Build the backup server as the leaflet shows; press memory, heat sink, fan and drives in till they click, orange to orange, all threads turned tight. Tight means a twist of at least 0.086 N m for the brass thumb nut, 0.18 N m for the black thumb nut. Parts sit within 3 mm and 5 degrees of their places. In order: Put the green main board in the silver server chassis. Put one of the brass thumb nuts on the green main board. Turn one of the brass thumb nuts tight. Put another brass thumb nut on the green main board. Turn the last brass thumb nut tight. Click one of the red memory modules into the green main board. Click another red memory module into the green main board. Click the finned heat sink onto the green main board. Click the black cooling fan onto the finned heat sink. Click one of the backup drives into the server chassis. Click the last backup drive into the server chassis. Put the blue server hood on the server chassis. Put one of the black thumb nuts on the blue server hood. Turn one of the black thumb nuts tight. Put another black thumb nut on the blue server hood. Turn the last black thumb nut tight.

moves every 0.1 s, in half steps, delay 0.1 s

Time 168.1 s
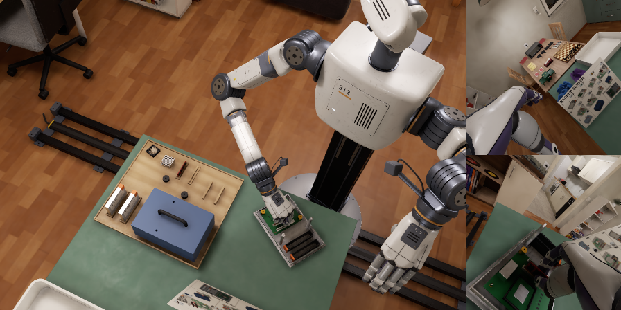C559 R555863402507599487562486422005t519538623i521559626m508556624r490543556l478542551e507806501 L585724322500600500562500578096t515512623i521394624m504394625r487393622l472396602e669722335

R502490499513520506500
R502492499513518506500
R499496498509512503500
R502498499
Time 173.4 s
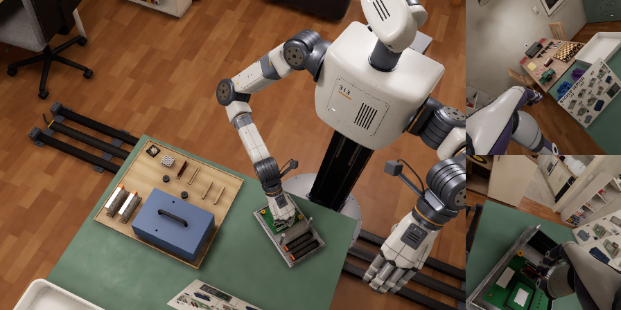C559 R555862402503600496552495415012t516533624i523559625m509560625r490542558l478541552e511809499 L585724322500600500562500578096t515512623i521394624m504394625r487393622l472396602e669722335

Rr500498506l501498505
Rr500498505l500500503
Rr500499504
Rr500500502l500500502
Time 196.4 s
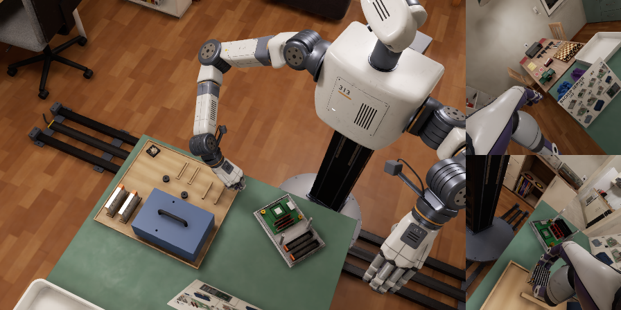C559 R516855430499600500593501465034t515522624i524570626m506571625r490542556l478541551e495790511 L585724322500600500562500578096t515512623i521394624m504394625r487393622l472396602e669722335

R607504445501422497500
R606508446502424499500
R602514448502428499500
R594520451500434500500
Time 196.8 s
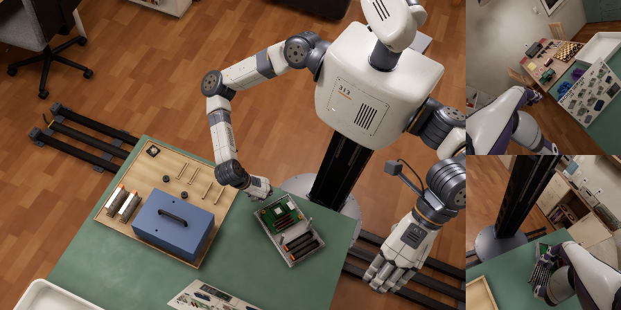C559 R538856419500600500598500519034t515522624i524570626m506571625r490542556l478541551e500801486 L585724322500600500562500578096t515512623i521394624m504394625r487393622l472396602e669722335

R577524460500448500500
R550528475500466500500
R527526487500480500500
hold
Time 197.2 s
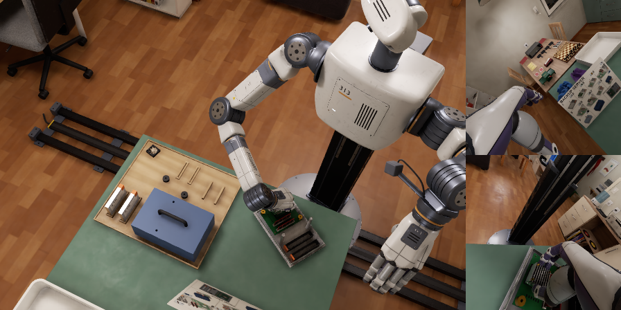C559 R552861412499600500587500550034t515522624i524570626m506571625r490542556l478541551e506806471 L585724322500600500562500578096t515512623i521394624m504394625r487393622l472396602e669722335

hold
hold
hold
R501504502503502501500
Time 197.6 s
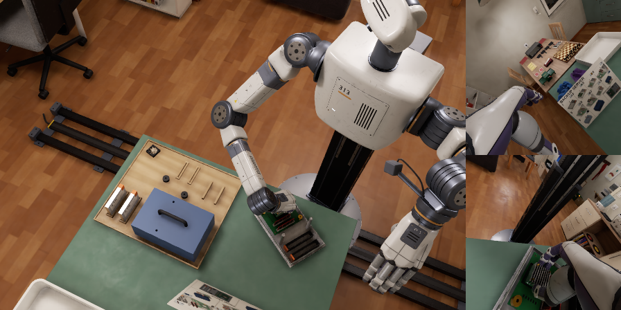C559 R552862412499600500585500552034t515522624i524570626m506571625r490542556l478541551e507806470 L585724322500600500562500578096t515512623i521394624m504394625r487393622l472396602e669722335

R504510502506504501500
R504512502
R501512502
R499514503
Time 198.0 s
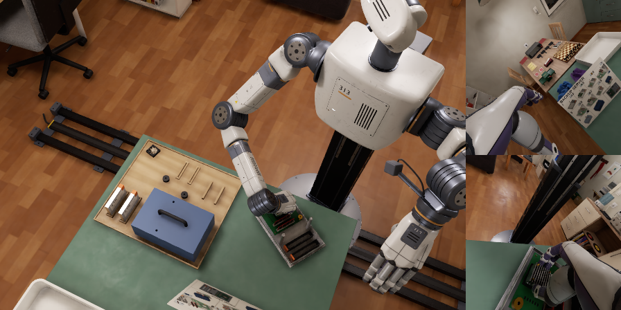C559 R553864412499600502586500550034t515522624i524570626m506571625r490542556l478541551e507806470 L585724322500600500562500578096t515512623i521394624m504394625r487393622l472396602e669722335

R499518503
R499524503
R499528503
R499526506
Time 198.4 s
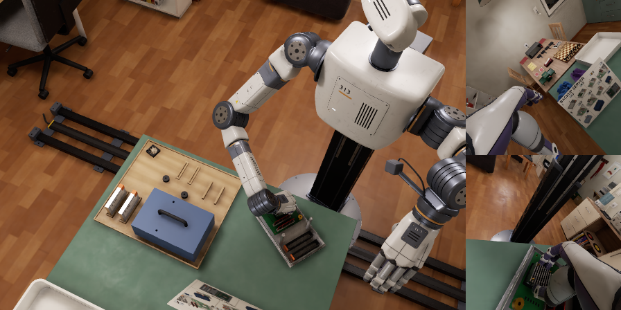C559 R553865412499600502586500550034t515521624i524570625m506570624r490542556l478541551e508806470 L586724322500600500562500578096t515512623i521394624m504394625r487393622l472396602e669722335

R499526506
hold
R498526504
hold
R498520504
R498512504
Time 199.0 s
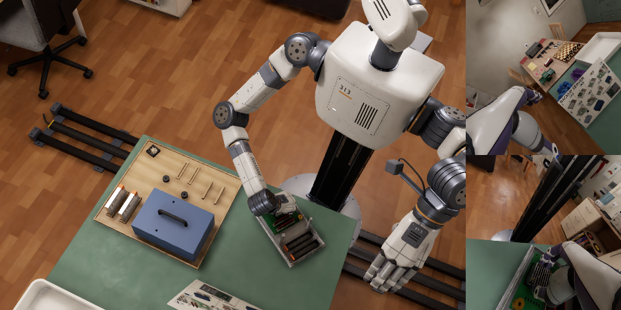C559 R553865412499600501586500550034t514521624i524569625m506569624r490542556l478541551e508807470 L586724322500600500562500578096t515512623i521394624m504394625r487393622l472396602e669722335

R498506501
R498498501
R498496501
R500496500
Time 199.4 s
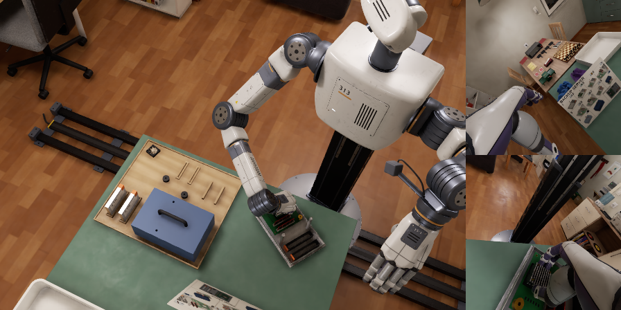C559 R553864412499600502586500550034t514521624i524570626m506570624r490542556l478541551e507807470 L585724322500600500562500578096t515512623i521394624m504394625r487393622l472396602e669722335

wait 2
R500498500t502518496i499490498m500492498
R500500500t500500499i500499500m500499500
Rt500498500i500502500m500502500
Rt500496500i500504500m500504500
Rt500496500i500507500m500506500r500499502l500499502
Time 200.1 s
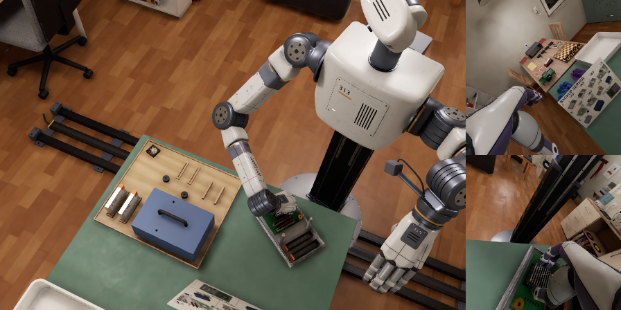C559 R553864412499600502586500550038t514518624i524571626m506572625r490542556l478541551e508807470 L585724322500600500562500578096t515512623i521394624m504394625r487393622l472396602e669722335

Rm500506500r500497503l500499504
Rt501500500i500503499m500502500r500498506l500499503
R498490501l501499505
R495470503500502500500r500500503l501499504
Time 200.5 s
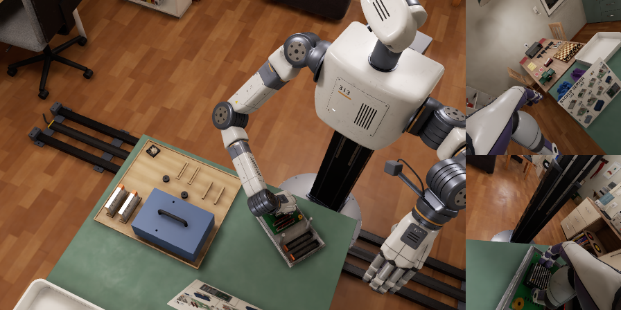C559 R553864412499600502586500550047t514515624i524577626m506577625r490540559l478540554e508807470 L585724322500600500562500578096t515512623i521394624m504394625r487393622l472396602e669722335

R477458512500516500500t500501500i500499500r500500502l501499504
R447460529500536500500r500500502l500500502
R421470544500552500500t500499500i500501500m500502500r500500502
R406478554500562500500r500500502l500500501
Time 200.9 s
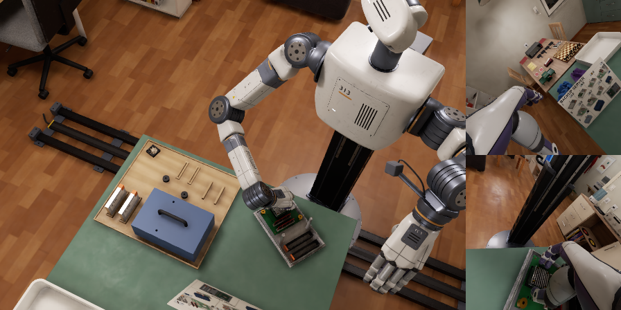C559 R545856416499600502594500535044t515517624i524576625m506576625r490540564l479539559e501802482 L585724321500600500562500578096t515512623i521394624m504394625r487393622l472396602e669722335

R397484557500568500500r500500502
R397490557500570500500
R397494557500570500500
R397496557498570501500
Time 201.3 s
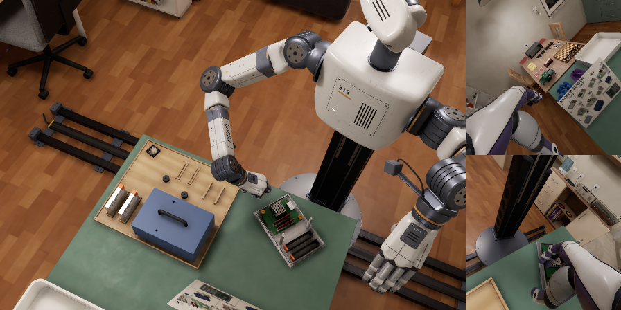C559 R524853427500600503599500487047t515516624i524578625m506578625r490540566l479539560e495792508 L585724322500600500562500578096t515512623i521394624m504394625r487393622l472396602e669722335

R395498558498570501500
R397500557498570501500e494420587
R395500558500570500500
R395502558500570500500
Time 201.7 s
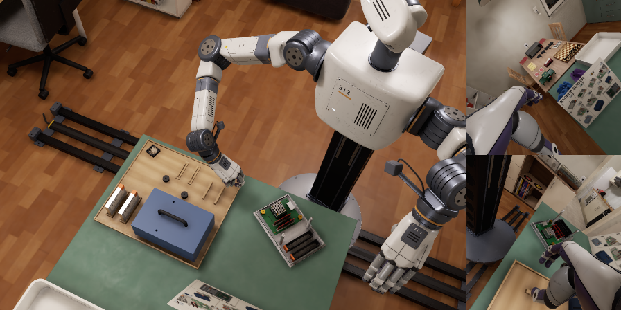C559 R503853439501600501580500441047t515516624i524578625m506578625r490540566l479539560e494776526 L585724322500600500562500578096t515512623i521394624m504394625r487393622l472396602e669722335

R398504559499570503500
R395504558499572503500
R397504557499570503500
R395506558498570501500
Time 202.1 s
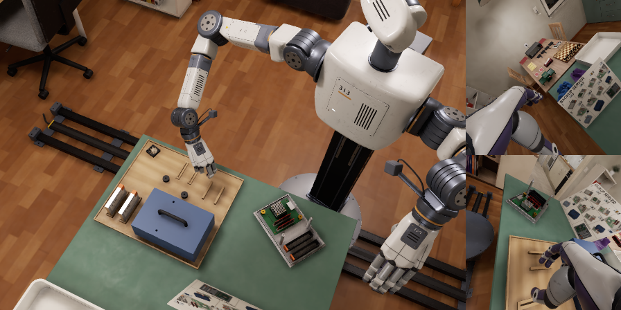C559 R481853450501600501541500409047t515516624i524578625m506578625r490540566l479539560e494761535 L585724322500600500562500578096t515512623i521394624m504394625r487393622l472396602e669722335

R395508558500570500500
R397510557501570502500
R398512559501570502500
R398514559501570502500
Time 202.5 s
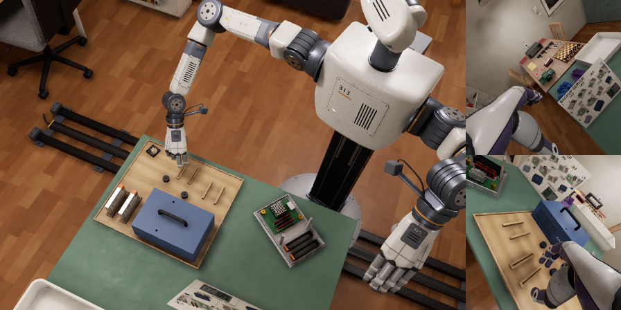C559 R462855460501600500498500400047t515516624i524578625m506578625r490540566l479539560e494755537 L585724322500600500562500578096t515512623i521394624m504394625r487393622l472396602e669722335

R401516557501568502500
R407518551501562502500
R426520541501550502500
R447520529501536502500
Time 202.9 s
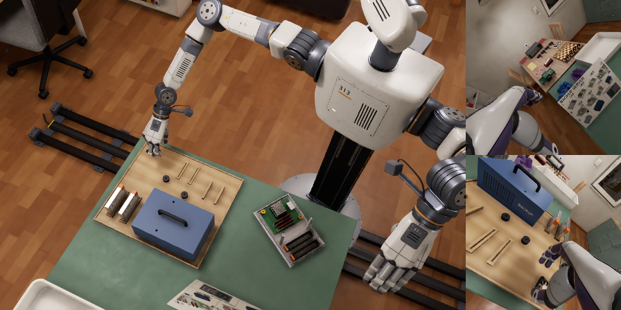C559 R439858473501600500448500414047t515516624i524578625m506578625r490540566l479539560e494756536 L585724322500600500562500578096t515512623i521394624m504394625r487393622l472396602e669722335

R470518517501522502500
hold
hold
hold
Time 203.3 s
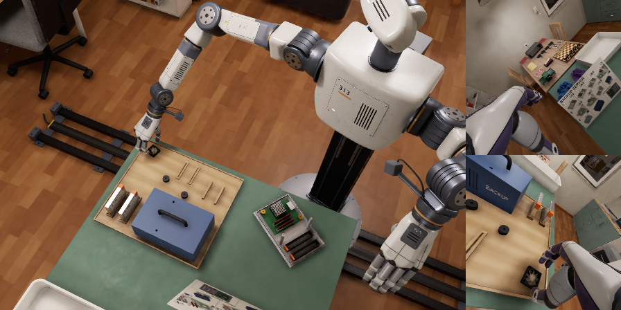C559 R433861476500600500437500422047t515516624i524578625m506578625r490540566l479539560e493758535 L585724322500600500562500578096t515512623i521394624m504394625r487393622l472396602e669722335

R500500500500500500500
hold
R500508500
R503520498
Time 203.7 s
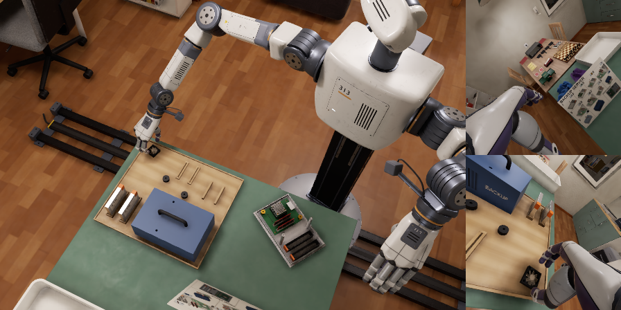C559 R433861476500600500437500422047t515516624i524578625m506578625r490540566l479539560e493759535 L585724322500600500562500578096t515512623i521394624m504394625r487393622l472396602e669722335

R502528496
R501530497
R499526498
R500522500e499518491
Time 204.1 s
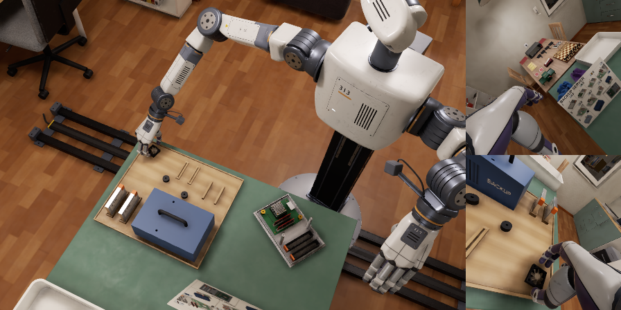C559 R433867475500600500437500422047t515516624i524578625m506578625r490540566l479539560e495765534 L585724322500600500562500578096t515512623i521394624m504394625r487393622l472396602e669722335

R500514500t500505500i500496500m500496500
R500506500500498500500
Ri500496500m500496500
Rt500504500i500496500m500496500
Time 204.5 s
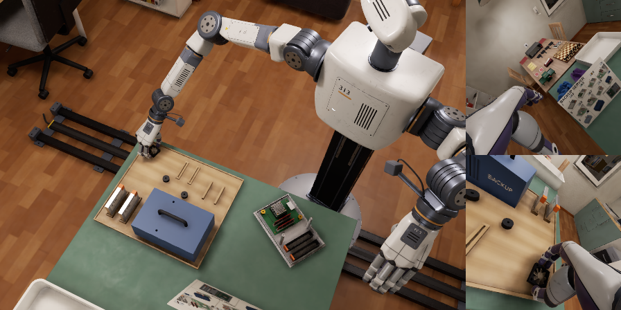C559 R433869475500600500438500422039t515520624i524574625m506574625r490540566l479539560e495766533 L585724322500600500562500578096t515512623i521394624m504394625r487393622l472396602e669722335

Ri500496500m500496500
Rt500499500i500501500m500496500
R500498500500502500500t501506499i499498500m500498500
R500494500t502519496i499492499m500493498r500501498l500500498
R500486500t503531491i498486497m500488496r500500497l501500497
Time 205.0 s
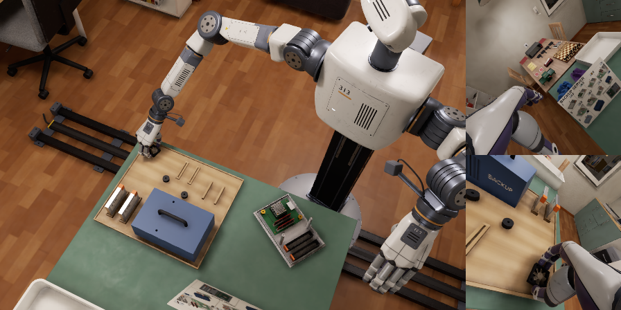C559 R433868475500600500437500422036t515521624i523573625m506572625r490540565l479539559e494766533 L585724322500600500562500578096t515512623i521394624m504394625r487393622l472396602e669722335

R500480500t503531490i499485496m500486495
R500480500t502532489i498482495m500484494r500500497l501501497
Rr500500497
Rl500500498
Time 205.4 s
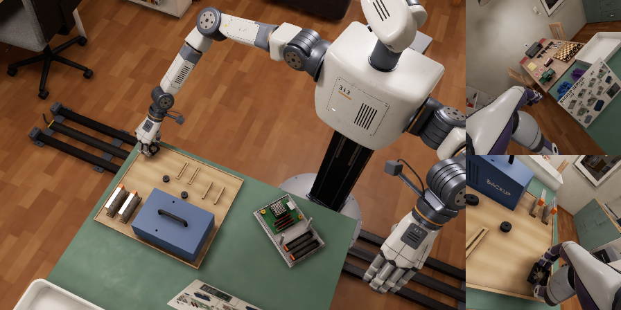C559 R433865475500600500437500422034t515523624i524572625m507572625r490540562l479540556e494762534 L585724322500600500562500578096t515512623i521394624m504394625r487393622l472396602e669722335

R500500500m499484494r500500497l500500498
hold
R503498498500498500500r500501497l500501498
R518488491500488500500
R536480479500474500500
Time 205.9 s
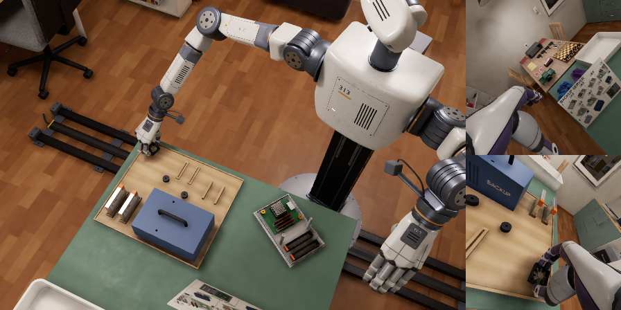C559 R434865475500600500438500422034t515523624i523572625m506572625r491541558l479540553e494761534 L585724322500600500562500578096t515512623i521394624m504394625r487393622l472396602e669722335

R563478464500456500500i499483496r499501499l500501498
R586480452500442500500
R600480445500432500500
R607482440500428500500r500501499
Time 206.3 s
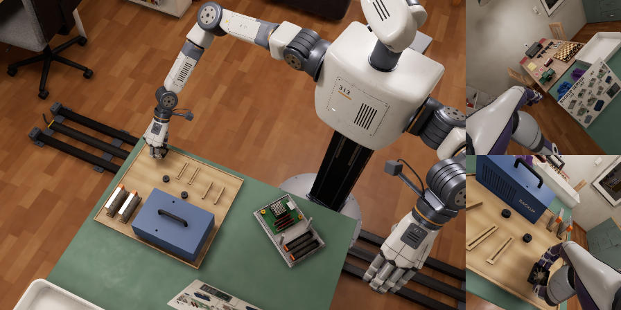C559 R448860467500600501467500406034t515523624i524572625m506572625r490542557l478541551e495758537 L585724322500600500562500578096t515512623i521394624m504394625r487393622l472396602e669722335

R608486439499426498500
R608490439499426498500
R608490439499426498500
R608490439499426498500
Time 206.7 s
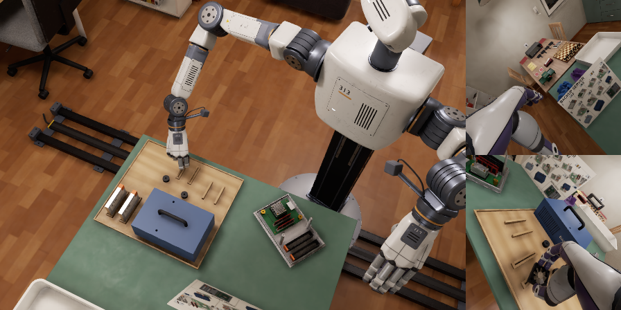C559 R468858457499600500513500401034t515523624i524572625m506572625r490542556l478541551e495761536 L585724322500600500562500578096t515512623i521394624m504394625r487393622l472396602e669722335

R608492439499426498500e498554471
R608492439502426499500
R609494437502426499500
R607494438500426500500t504531489r500501499
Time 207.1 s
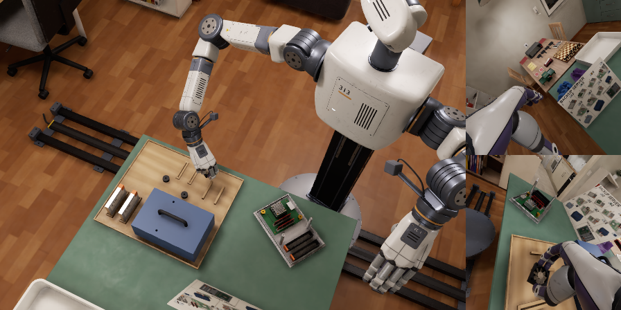C559 R494856443500600500566501425034t515523624i524572625m506572625r490542556l478541551e495775528 L585724322500600500562500578096t515512623i521394624m504394625r487393622l472396602e669722335

R608494439499426498500
R608496439501426497500
R610498438502426499500
R608498439500426500500
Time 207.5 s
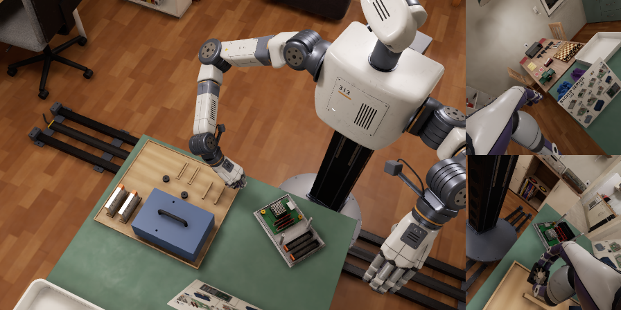C559 R516855431500600500595500470034t515523624i524572625m506572625r490543556l478541551e496791511 L585724322500600500562500578096t515512623i521394624m504394625r487393622l472396602e669722335

R608498439500426500500
R607500440500428500500
R603504443502430499500
R593508449502438499500
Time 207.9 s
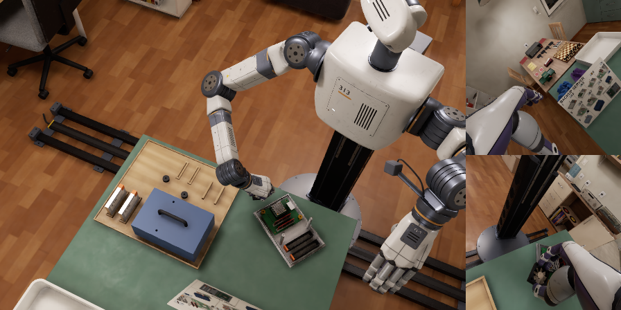C559 R539855419500600500598500522034t515523624i524572625m506572625r490543556l478541551e500802485 L585724322500600500562500578096t515512623i521394624m504394625r487393622l472396602e669722335

R570512462500452500500
R548516474500468500500
R525512486500484500500
hold
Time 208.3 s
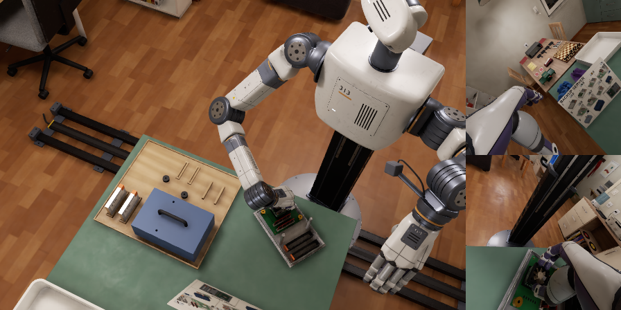C559 R552858412500600501586500551034t515523624i524572625m506572625r490543556l478541551e506805471 L585724322500600500562500578096t515512623i521394624m504394625r487393622l472396602e669722335

hold
hold
hold
R500504500503502501500
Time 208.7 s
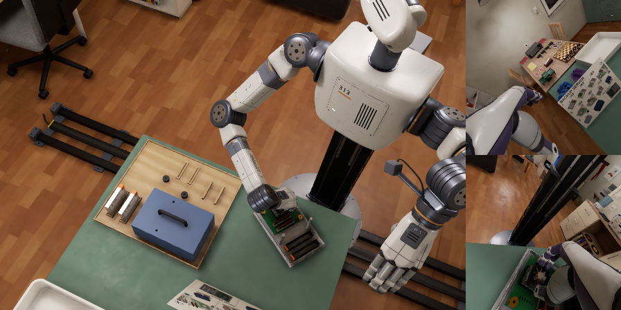C559 R552858412500600500586500551034t515523624i524572625m506572625r490543556l478541551e506805471 L585724322500600500562500578096t515512623i521394624m504394625r487393622l472396602e669722335

R499510498506502501500
R499514498504502500500
R500516500
R501518502
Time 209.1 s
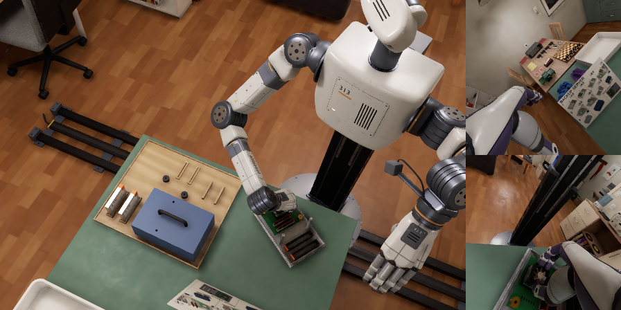C559 R552860412500600503586499550034t515523624i524572625m506572625r490543556l478541551e507806470 L585724322500600500562500578096t515512623i521394624m504394625r487393622l472396602e669722335

R501518502
R499524503
R499530503t505532490
R498528504t503532489
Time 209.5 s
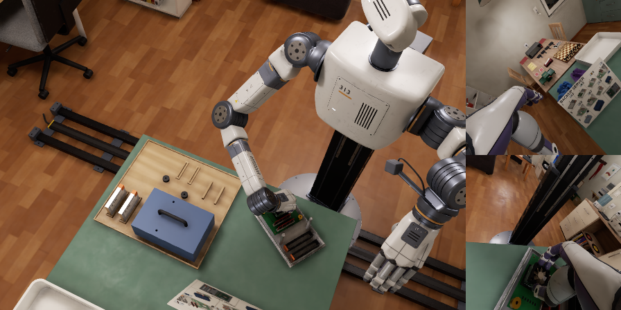C559 R552861412500600502586499550034t515522624i524571625m506571624r490543556l478541551e507806470 L586724322500600500562500578096t515512623i521394624m504394625r487393622l472396602e669722335

R498526504
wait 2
R497516502
R498508501
R497502499
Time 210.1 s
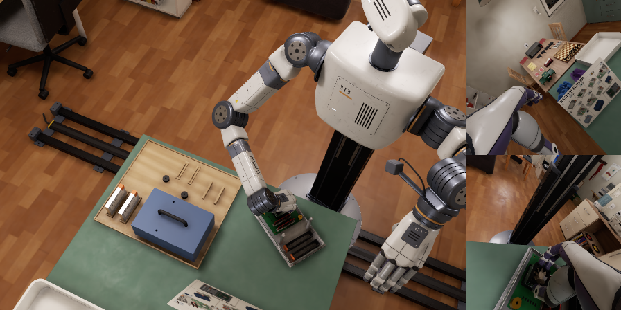C559 R552861412500600502586499550034t515522624i524571625m506571624r490543556l478541551e507806470 L586724322500600500562500578096t515512623i521394624m504394625r487393622l472396602e669723335

R497496499
R497494499
hold
hold
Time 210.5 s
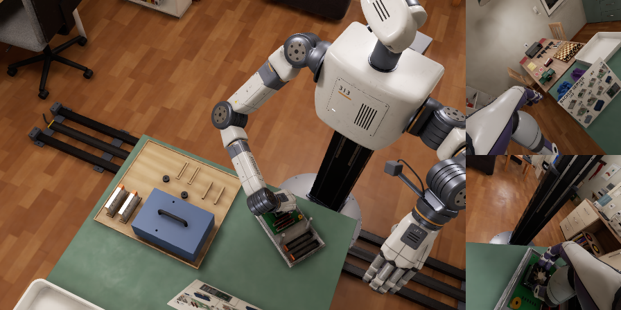C559 R552861412500600503586499550034t515522624i524571625m506571624r490543556l478541551e507806470 L585724322500600500562500578096t515512623i521394624m504394625r487393622l472396602e669722335

R500498500t501517496i499492498m500492498
R500500500500498500500t500499500i500499500m500499500
Rt500498500i500502500m500502500
Rt500496500i500504500m500504500
Rt500497500i500504500m500504500
hold
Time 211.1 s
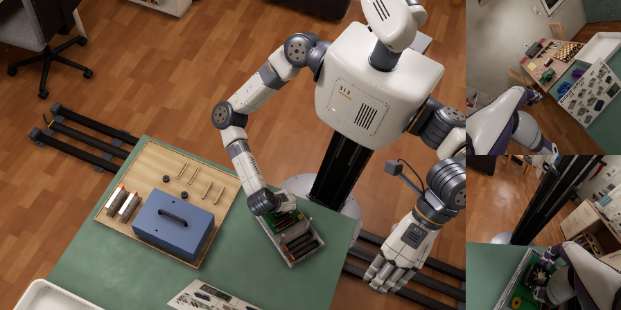C559 R552861412500600503586499551039t515519624i524574625m506574625r490543556l478541551e507806470 L585724322500600500562500578096t515512623i521394624m504394625r487393622l472396602e669722335

Rt500498500i500501500m500501500r500498504l500500502
R497490499500502500500t500511500i499489500m500489500r500497511l501498509
R493472500500508500500t501509499i499496499m500497499r500498509l501498508
R472460501500524500500t500504500i500496500m500497500r500499507l500498506
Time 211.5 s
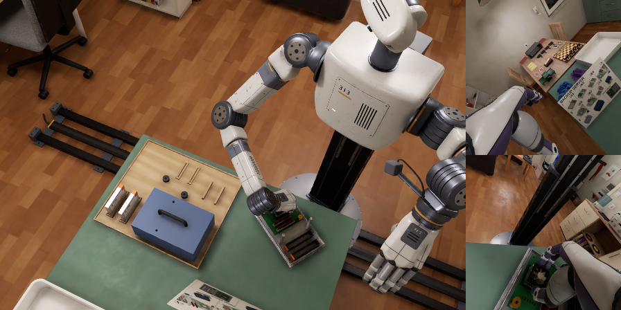C559 R552858412500600503587499549031t515524624i524570626m506571625r490540564l479539558e506805470 L585724322500600500562500578096t515512623i521394624m504394625r487393622l472396602e669722335

R442462502500548500500t500503500i500503500m500504500r500500502
R421470503500568500500t500501501m500503501l500500501
R412474504500578500500
R410476504500580500500t500501500i500498500m500499500
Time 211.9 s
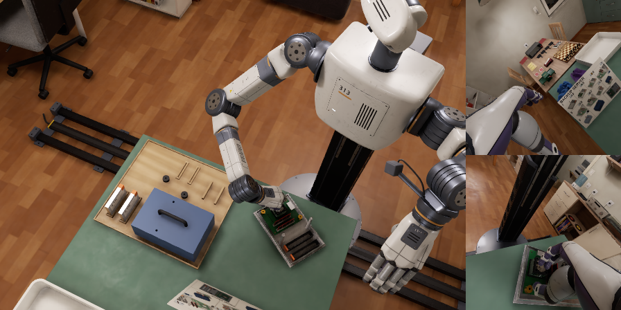C559 R538851412501600503600499508032t515526624i524573626m506574625r490540566l479539559e500801484 L585724322500600500562500578096t515512623i521394624m504394625r487393622l472396602e669722335

R410478504500580500500t501513496i499491498m500492498r500500498l500500499
R410482504498580501500t500502500i500495500m500495500r499500500l501500500
R410482504498580501500i500496500m500496500
R410482504498580501500i501498501m500497501r500500501l500500501
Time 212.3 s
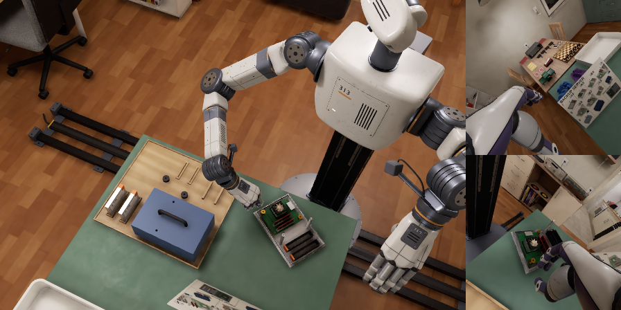C559 R519847412502600502588499452022t515531624i523567625m506569625r490540566l479539559e497796501 L585724322500600500562500578096t515512623i521394624m504394625r487393622l472396602e669722335

R410484504500580500500t500501500i500499500m500499500e492466562
R410486504501580502500t501515496i499493498m500493498r500501498l500500498
R410486501499580503500t500499500i500499500m500498500r500501500l501500500
R411488503499580503500t500496501r500500501
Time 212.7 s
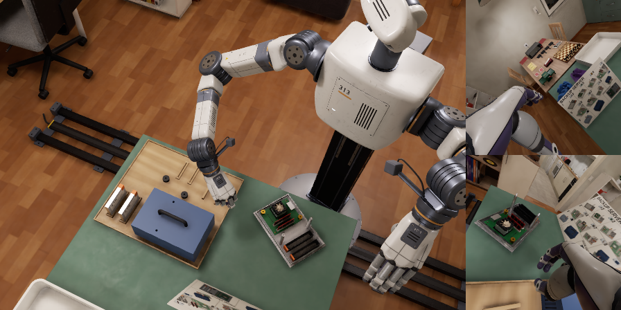C559 R502844413502600501554500416012t516536623i523563624m506565624r490540565l479539559e496791510 L585724322500600500562500578096t515512623i521394624m504394625r487393622l472396602e669722335

R411488503500580500500r500500501l500500501
R411490503500580500500
R410490504499580503500
R408490502499582503500
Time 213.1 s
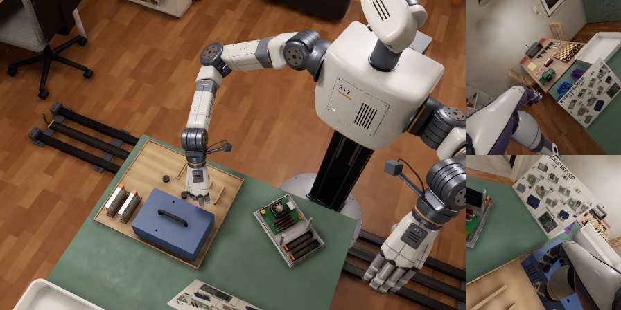C559 R481841413502600499492500400021t515529625i524564625m506565625r490541566l478539560e496788517 L585724322500600500562500578096t515512623i521394624m504394625r487393622l472396602e669722335

R411492503501580502500
R411494503503580501500
R410496501503580501500
R408496502502582503500
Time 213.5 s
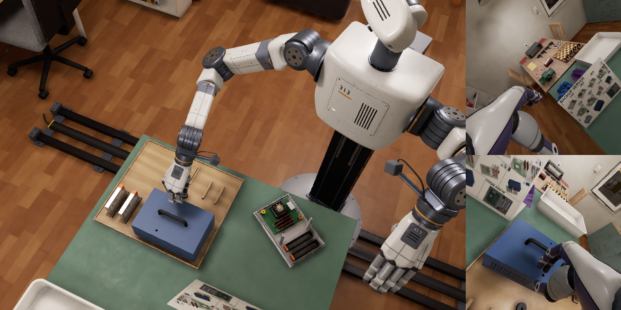C559 R465840413502600499445500416021t515529625i524564625m506565625r490541566l478539560e498791515 L585724322500600500562500578096t515512623i521394624m504394625r487393622l472396602e669722335

R411498503502582503500
R410500501503582501500
R410502501503582501500
R410504501503582501500
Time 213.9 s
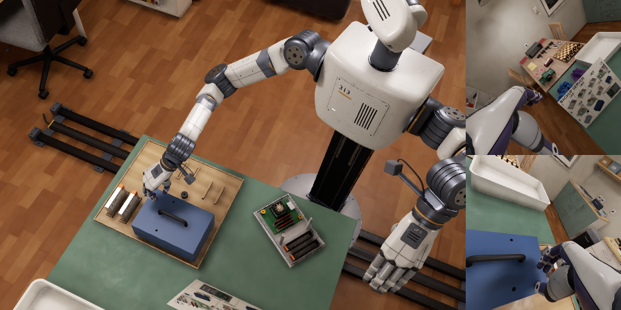C559 R444839413501600498406500466021t515529625i524564625m506565625r490541566l478539560e500800498 L585724322500600500562500578096t515512623i521394624m504394625r487393622l472396602e669722335

R410508501503582501500
R412516500503580501500
R416524499504576500500
R432532498504564500500
